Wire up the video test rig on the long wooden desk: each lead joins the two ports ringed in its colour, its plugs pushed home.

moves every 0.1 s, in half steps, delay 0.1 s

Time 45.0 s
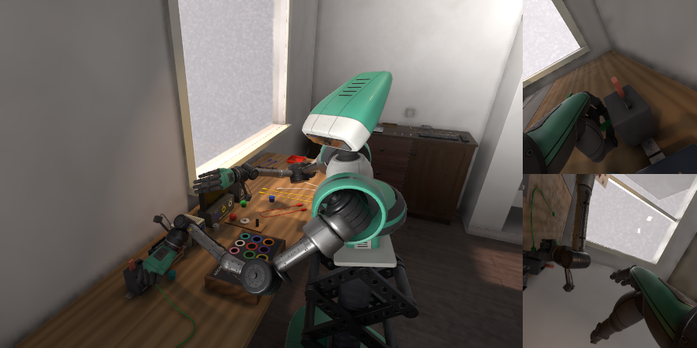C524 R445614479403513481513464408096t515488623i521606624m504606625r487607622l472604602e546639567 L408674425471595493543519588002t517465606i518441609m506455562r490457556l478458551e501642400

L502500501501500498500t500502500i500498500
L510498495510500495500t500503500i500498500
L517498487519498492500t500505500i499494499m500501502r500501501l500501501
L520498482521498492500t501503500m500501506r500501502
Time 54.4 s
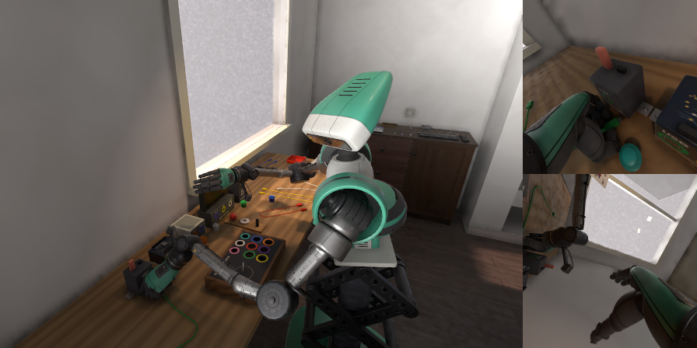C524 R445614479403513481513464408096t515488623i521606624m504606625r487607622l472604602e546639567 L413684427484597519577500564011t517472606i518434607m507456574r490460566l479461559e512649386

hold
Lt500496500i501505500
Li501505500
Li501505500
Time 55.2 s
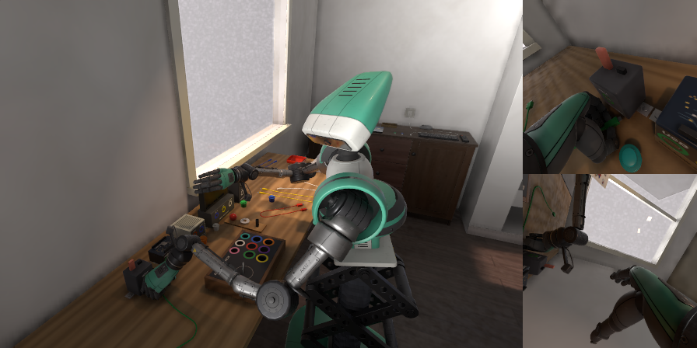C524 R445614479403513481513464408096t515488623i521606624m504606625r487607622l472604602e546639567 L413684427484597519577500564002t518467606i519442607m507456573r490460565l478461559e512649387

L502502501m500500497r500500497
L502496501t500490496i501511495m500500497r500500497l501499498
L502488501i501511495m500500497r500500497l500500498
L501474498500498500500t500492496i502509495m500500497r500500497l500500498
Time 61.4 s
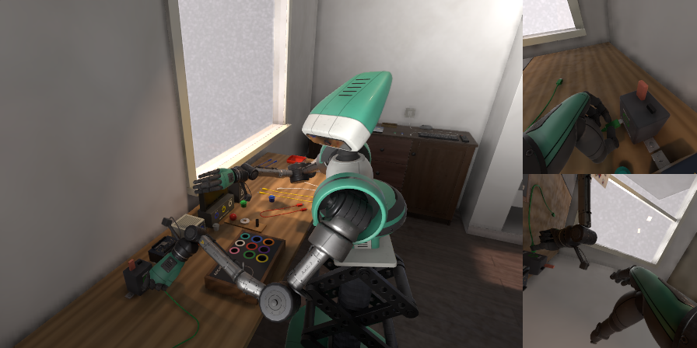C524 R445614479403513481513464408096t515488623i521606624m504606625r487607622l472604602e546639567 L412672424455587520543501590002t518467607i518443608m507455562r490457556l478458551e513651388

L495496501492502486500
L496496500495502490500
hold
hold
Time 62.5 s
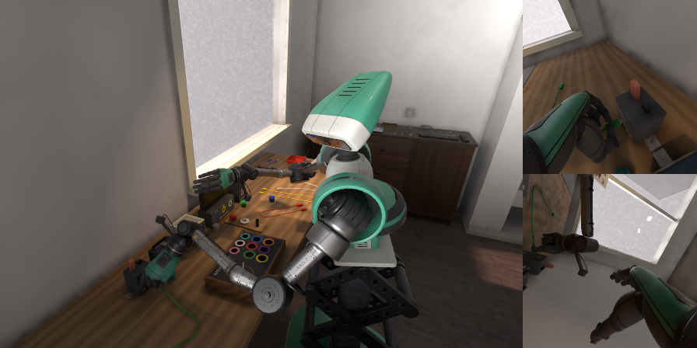C524 R445614479403513481513464408096t515488623i521606624m504606625r487607622l472604602e546639567 L411672424465592517546501589002t518467607i518443608m507455562r490457556l478458551e509648391

L493498503
L493498503
L493498503t500494497
Lt500496497i501504498
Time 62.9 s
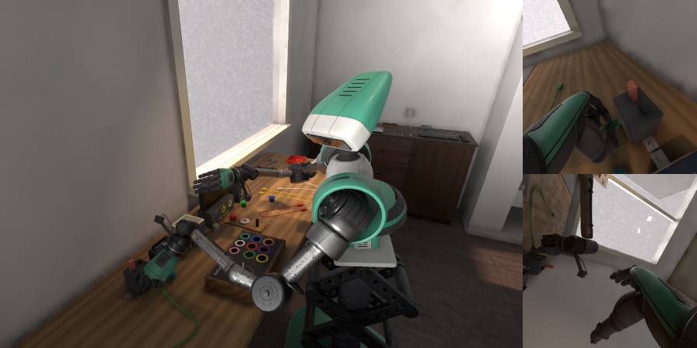C524 R445614479403513481513464408096t515488623i521606624m504606625r487607622l472604602e546639567 L410672425465592517546501589002t518466606i519443607m507455562r490457556l478458551e508648393

Lt500497498i500504499
Lt500497499i500504499
Lt500499502i500501502m499501512r500503510l501503509
L500500500t500498503i500501502
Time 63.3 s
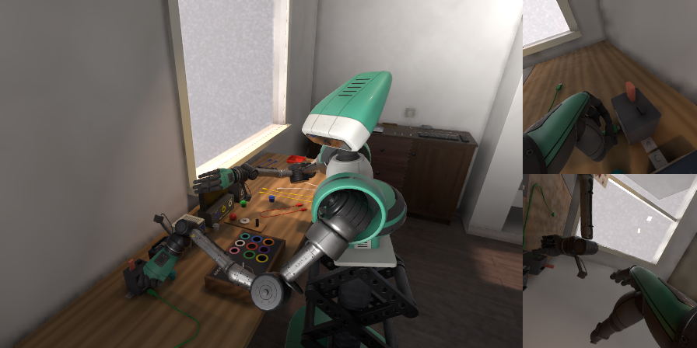C524 R445614479403513481513464408096t515488623i521606624m504606625r487607622l472604602e546639567 L409672425465592517546501589000t518461604i519449605m507455562r490457556l478458551e508648393

Lt500498502
L504500498t500506501i499491500m500500502
L510498495t500512501i498486500m500500501
L517498491498500496500t500512500i498487500
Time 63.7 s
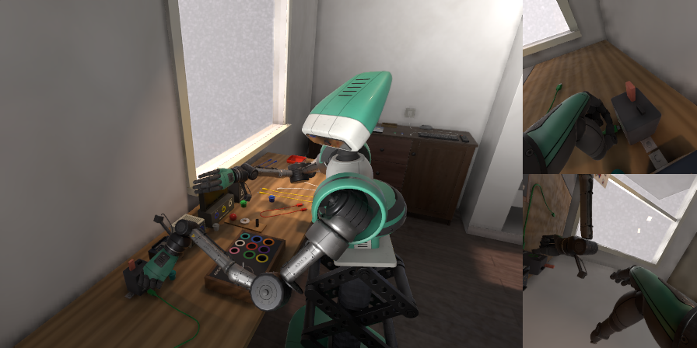C524 R445614479403513481513464408096t515488623i521606624m504606625r487607622l472604602e546639567 L410672425465592517546501589000t518463607i519443608m506456574r490460566l479461560e508648392

L521498489496502491500e500494484
L517498487491502483500
L508496486488504477500
L502498489486506473500
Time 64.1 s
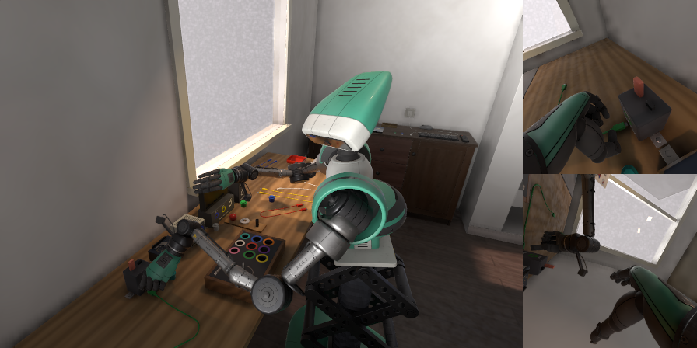C524 R445614479403513481513464408096t515488623i521606624m504606625r487607622l472604602e546639567 L414672422472595514546501589013t518473607i517433608m506456574r490460566l479461560e508647390

L502498489484506472500
L501498491485504475500
L501498494491504480500
L500498496496502488500
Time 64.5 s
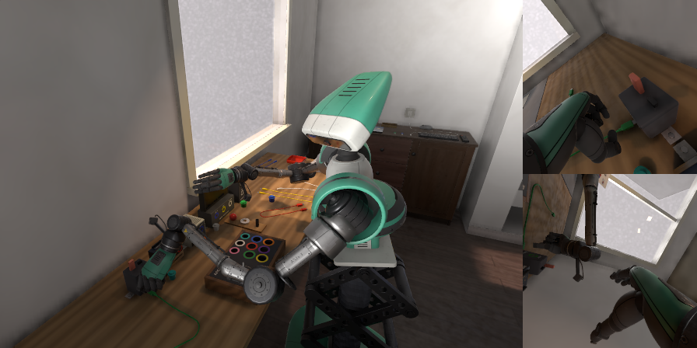C524 R445614479403513481513464408096t515488623i521606624m504606625r487607622l472604602e546639567 L415672420492600504550501587013t518473607i517433608m506456574r490460566l479461560e502642394

hold
hold
hold
L492514505
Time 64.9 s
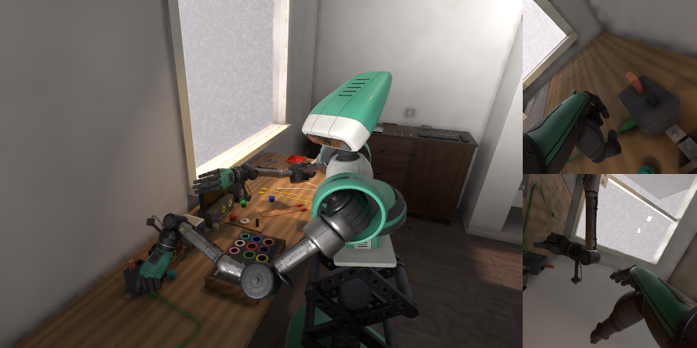C524 R445614479403513481513464408096t515488623i521606624m504606625r487607622l472604602e546639567 L415672419497600502550500586013t518473607i517433608m506456574r490460566l479461560e501641395

L485528510499498502500
L481540512
L483546509
L492542505500498500500
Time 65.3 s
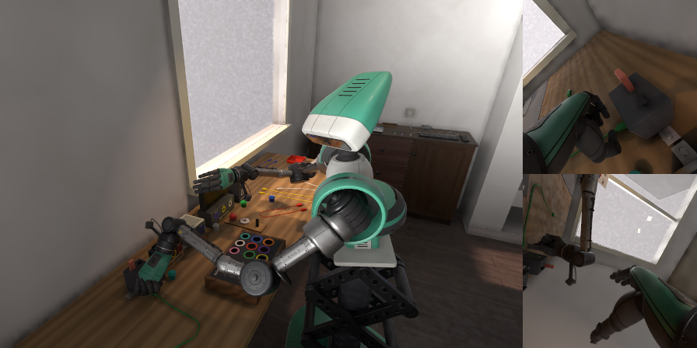C524 R445614479403513481513464408096t515488623i521606624m504606625r487607622l472604602e546639567 L412677420497600502550500587013t518473607i517433608m506456574r490460566l479461560e500641399

L499534502
L500522500
L500512500
hold
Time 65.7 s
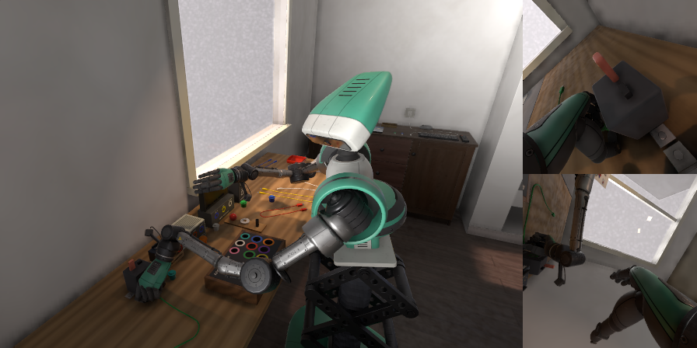C524 R445613479403513481513464408096t515488623i521606624m504606625r487607622l472604602e546639567 L411684421497600502549500587013t518473606i517434607m506456574r490460566l479461560e501642401

Li500499501
hold
L501508498
L501506498
L501496498t499500501
L501482498
L507460497i499499501
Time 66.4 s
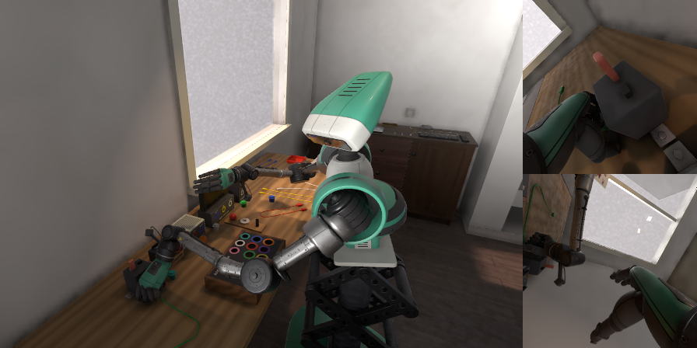C524 R445614479403513481513464408096t515488623i521606624m504606625r487607622l472604602e546639567 L411684421497600502549500587013t517473607i518433608m506456574r490460566l479461560e500642401

L513444494
L515452490i500500499e500490477
L513468489i500501499
L509484493
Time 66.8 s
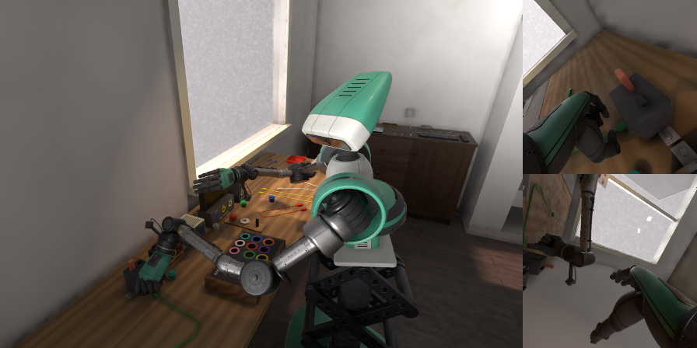C524 R445613479403513481513464408096t515488623i521606624m504606625r487607622l472604602e546639567 L413675420496600502549500587014t517473607i517432608m506456574r490460566l479461560e500641398

Lt501500499
hold
hold
L495512504
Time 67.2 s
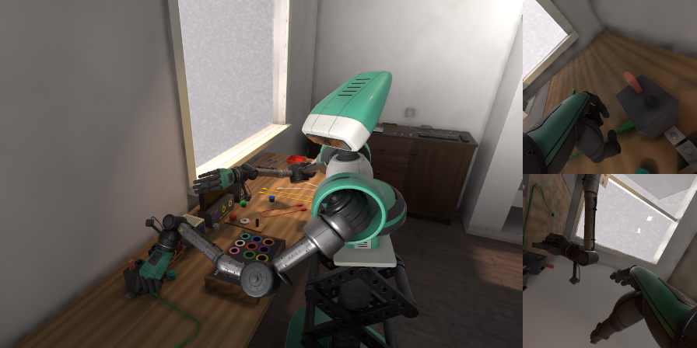C524 R445614479403513481513464408096t515488623i521606624m504606625r487607622l472604602e546639567 L414673419497600502549500587013t517473606i517433608m506456574r490460566l479461560e501641396

L490526505500502500500
L490536505
L492542505
L495540504
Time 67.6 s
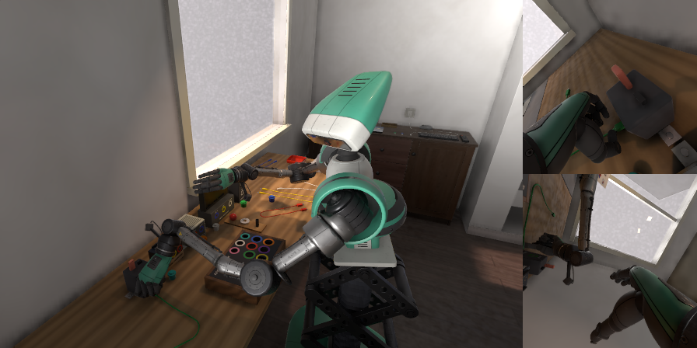C524 R445614479403513481513464408096t515488623i521606624m504606625r487607622l472604602e546639567 L412679420497600502550500587013t518473606i517433608m506456574r490460566l479461560e501641398

L499530502
L500518500
L500510500
hold
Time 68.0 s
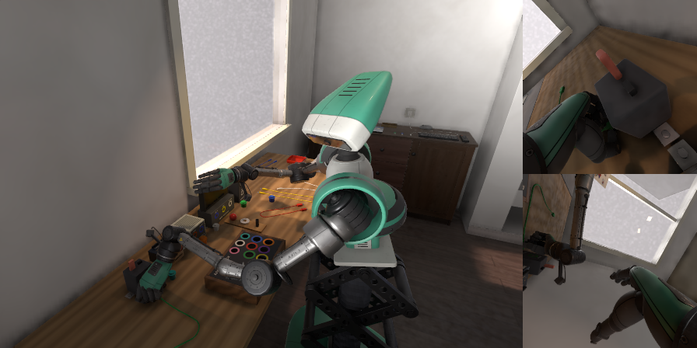C524 R445613479403513481513464408096t515488623i521606624m504606625r487607622l472604602e546639567 L412684420496600502550501587013t518473606i517433607m506456574r490460566l479461560e501643400

Lt500500501
Li500499501
hold
Li500499502
L500496500
L503482499t499501501
L507460497
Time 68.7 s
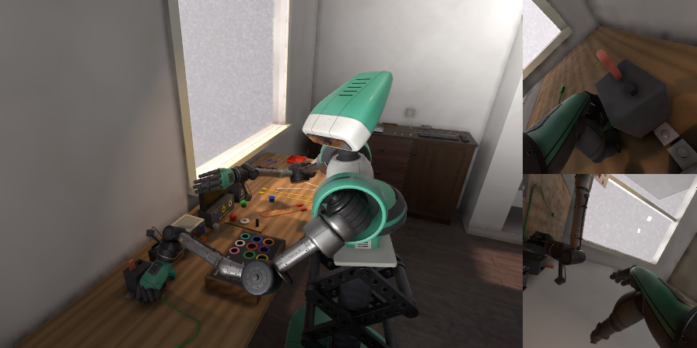C524 R445614479403513481513464408096t515488623i521606624m504606625r487607622l472604602e546639567 L412684421497600502550500587013t517473607i518433608m506456574r490460566l479461560e501643400

L511444493i500501499
L515450490t501500499
L514468492t501500499
L509486493
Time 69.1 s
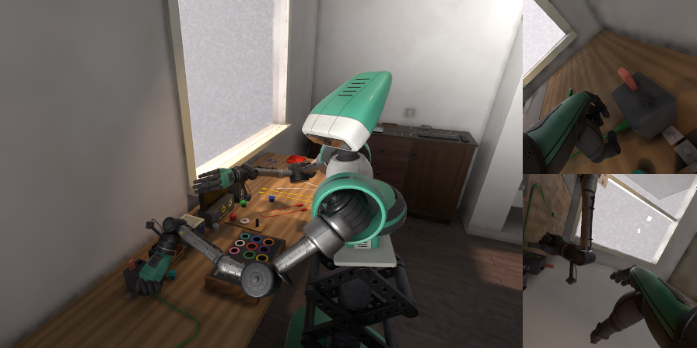C524 R445613479403513481513464408096t515488623i521606624m504606625r487607622l472604602e546639567 L414675419496600502550500587014t517474607i517433608m506456574r490460566l479461560e501641397

hold
hold
hold
L491510507
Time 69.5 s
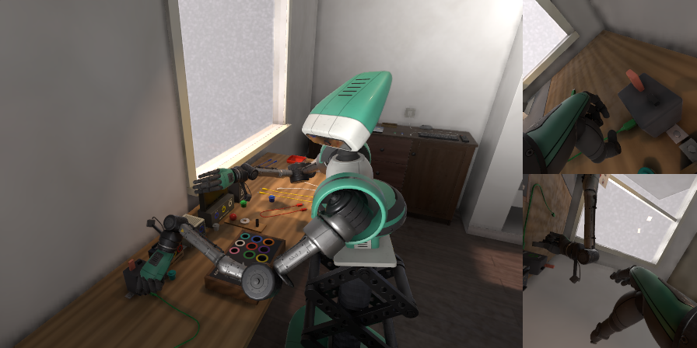C524 R445614479403513481513464408096t515488623i521606624m504606625r487607622l472604602e546639567 L415673418497600502550500587014t518473606i517433608m506456574r490460566l479461560e502642395

L484522511
L481534512
L484540511
L491540507
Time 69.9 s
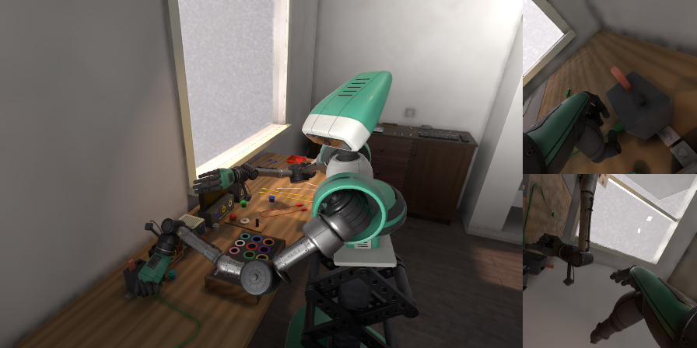C524 R445614479403513481513464408096t515488623i521606624m504606625r487607622l472604602e546639567 L412679421497600502550500587014t518473606i517433608m506456574r490460566l479461560e501641399

L496532502
L500522500500500500500e499500497
L500512500
hold
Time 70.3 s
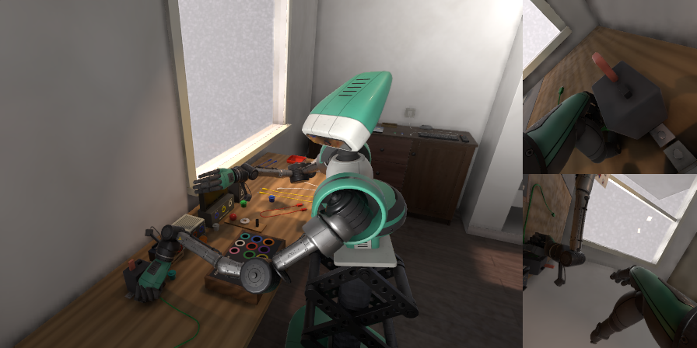C524 R445614479403513481513464408096t515488623i521606624m504606625r487607622l472604602e546639567 L411684421497600501550500587013t518473606i518434607m506456574r490460566l479461560e500642401

hold
hold
L503506499501502498500t500495501i500504501
hold
Lt500496500i500504501
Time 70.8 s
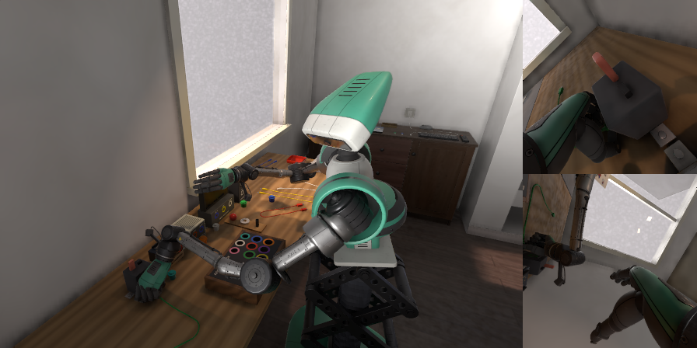C524 R445613479403513481513464408096t515488623i521606624m504606625r487607622l472604602e546639567 L411684421497600502550500586011t518472606i518435607m506456574r490460566l479461560e500642400

Lt500497500i501505501
hold
L502508501t500498500i500505500
Lt500498500i500505500
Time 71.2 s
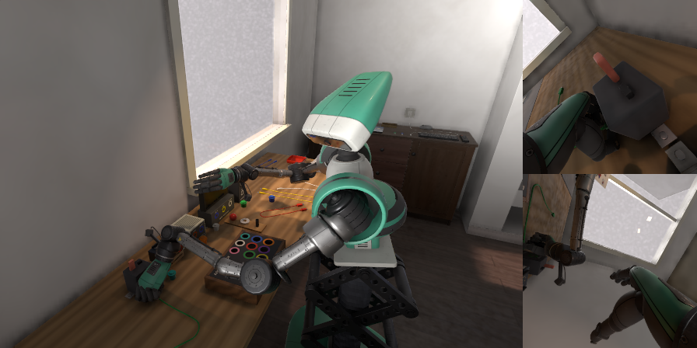C524 R445613479403513481513464408096t515488623i521606624m504606625r487607622l472604602e546639567 L411684421497600502550500586004t518468606i518440607m506457574r490460566l479461560e500642400

Lt500498500
Lt500501500i500500501
L502506501t500499499i500502499m500500499l500500499
L502500501t501496497i501505497m500500497r500500497l500500497
L503490502t501493497i501506497l501500497
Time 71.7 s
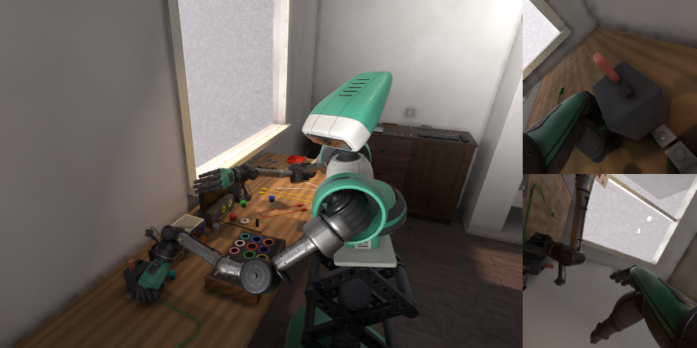C524 R445614479403513481513464408096t515488623i521606624m504606625r487607622l472604602e546639567 L411684421497600502550500586003t517467606i518441607m506457574r490460566l479461560e500642400

L504474500500498500500m500500497r500500497
L512462496t500493497i501507497m500500497r500500497l501499497
L525462489500498500500m500500497
L539466486500496500500m500500497r500500497l500500498
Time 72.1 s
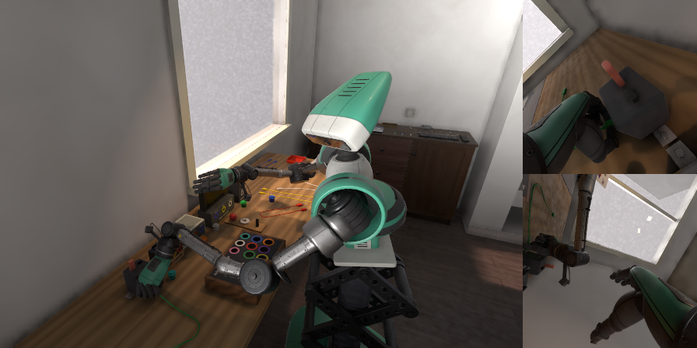C524 R445614479403513481513464408096t515488623i521606624m504606625r487607622l472604602e546639567 L412680421497600502550500587002t518466606i518442607m506456570r490460562l479461556e500641399

L548472482500494500500m500500497r500499497l500500498
L556478480499494497500
L559482479499492497500t501493497m500500497r500499498l500499498
L555484482501492498500
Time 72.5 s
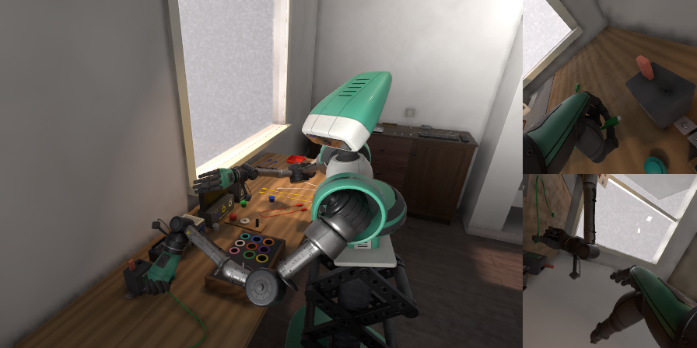C524 R445614479403513481513464408096t515488623i521606624m504606625r487607622l472604602e546639567 L422673417497600501547500588002t517466606i518442607m506456566r490460558l479460553e505644391

L543488486
L528492491500496500500m500499498r499499499l500499499e510500480
L512496496
L504498498
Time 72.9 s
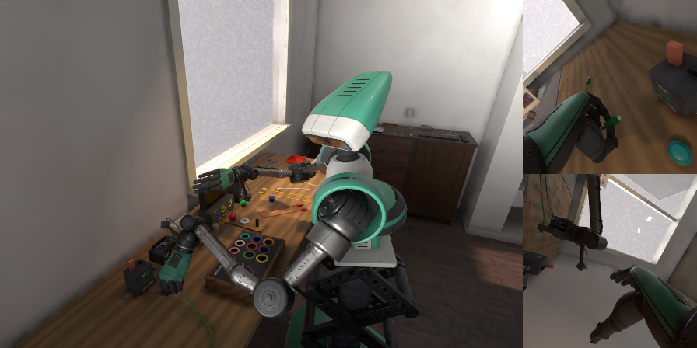C524 R445614479403513481513464408096t515488623i521606624m504606625r487607622l472604602e546639567 L432671414496600502542500591002t518466606i518442607m506456563r490459557l478459552e509646385

L502500501499500497500i502508496r500498499l500499499
hold
L500500500
hold
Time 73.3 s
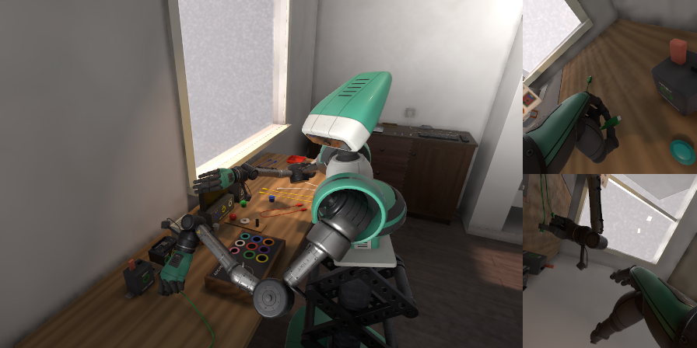C524 R445614479403513481513464408096t515488623i521606624m504606625r487607622l472604602e546639567 L432671414497600501542500591002t518466606i519442608m506455563r490457556l478458551e509646385

hold
L491500504
L479502511501498503500
L463506520501496503500
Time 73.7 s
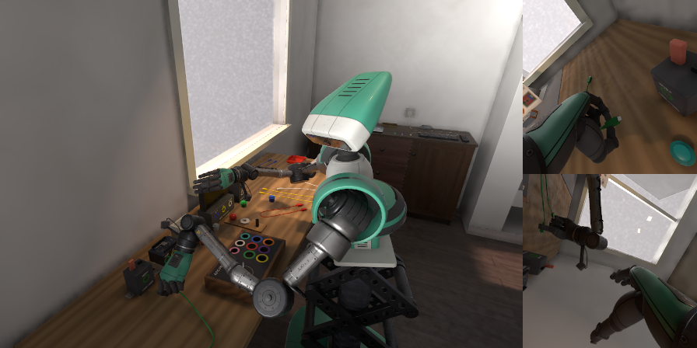C524 R445614479403513481513464408096t515488623i521606624m504606625r487607622l472604602e546639567 L431671414497600501542500591002t518466606i519442608m506455563r490457556l478458551e509646386

L451508524502494504500
L444508527502494504500
L446508528502496504500
L455506524501498503500
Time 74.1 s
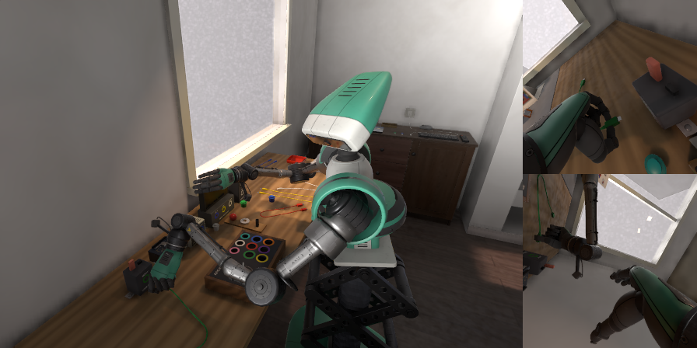C524 R445614479403513481513464408096t515488623i521606624m504606625r487607622l472604602e546639567 L421673419495600503539499592002t518466606i519442608m506455563r490457556l478458551e503643395

L466504517501498503500
L478502510
L487502506
hold
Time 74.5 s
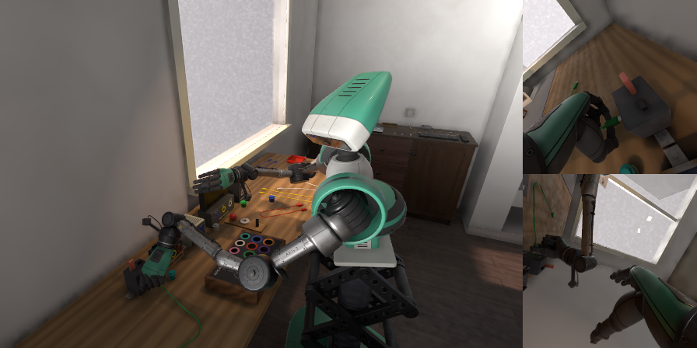C524 R445614479403513481513464408096t515488623i521606624m504606625r487607622l472604602e546639567 L413674423494600503537499593002t518466606i519442608m506455563r490457556l478458551e499640403

hold
hold
L499498502
L496498502
L493498503
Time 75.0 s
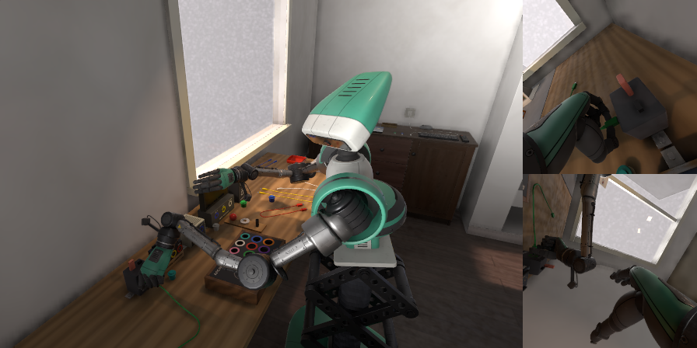C524 R445614479403513481513464408096t515488623i521606624m504606625r487607622l472604602e546639567 L412674424494600503537499593002t518466606i519442608m506455563r490457556l478458551e498640403

L493498503
L493500503
L493500503
L495498504
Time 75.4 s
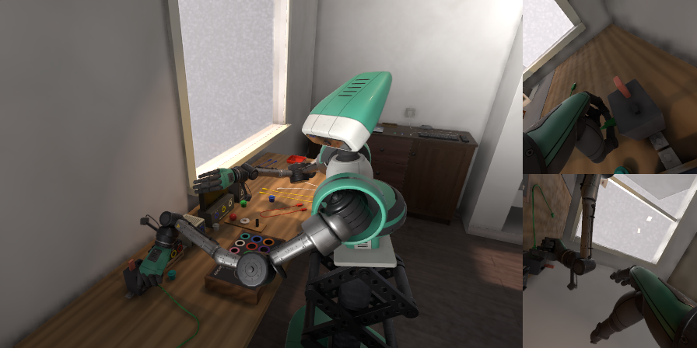C524 R445614479403513481513464408096t515488623i521606624m504606625r487607622l472604602e546639567 L411674424494600503537499593002t517466606i519442608m506455563r490457556l478458551e498639404

hold
hold
Lt503494498
hold
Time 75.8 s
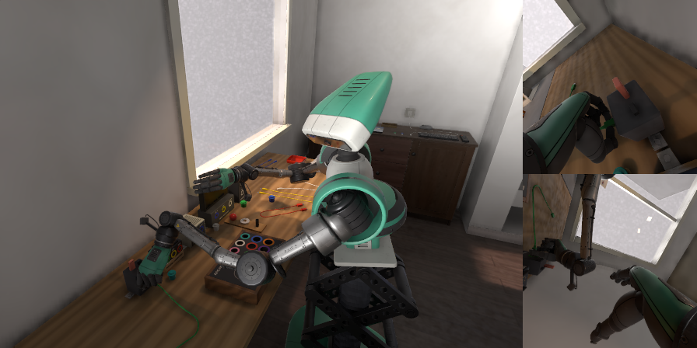C524 R445613479403513481513464408096t515488623i521606624m504606625r487607622l472604602e546639567 L411674424494600503537499593002t517466606i519442608m506455563r490457556l478458551e498639404

Lt503489495i501512493m500500501r500500501l501501501
Lt504481489i503518487
Lt505477486i505521485
L495500504t505476485i505522484
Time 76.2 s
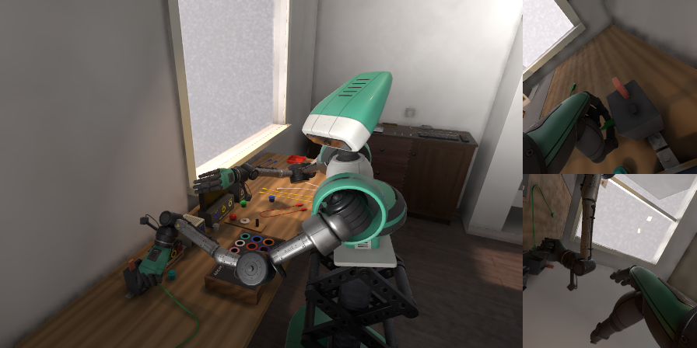C524 R445613479403513481513464408096t515488623i521606624m504606625r487607622l472604602e546639567 L411674424494600503537499593002t517466606i518442608m506455563r490457557l478459552e498639405

L492500505m500500499r500500499l500499499
L491500507i505522483
L490500508
hold
